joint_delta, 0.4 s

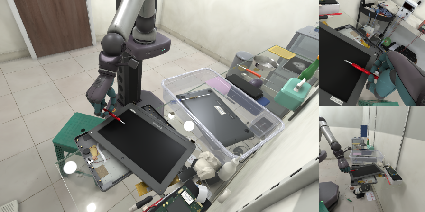R joints 40 38 -15 85 15 18 19, 479 -482 33, 24 7 -97, 27 -96 0, 0, tips 18 36 107, 19 55 108, 6 45 63, -10 43 56, -22 42 51. Torso joints 582. Camera 878 -664 503, -48 53 -70, 65 75 12

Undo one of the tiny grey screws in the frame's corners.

R503505504503502491497500t501505498i501493496m500500500r500500500l500500501
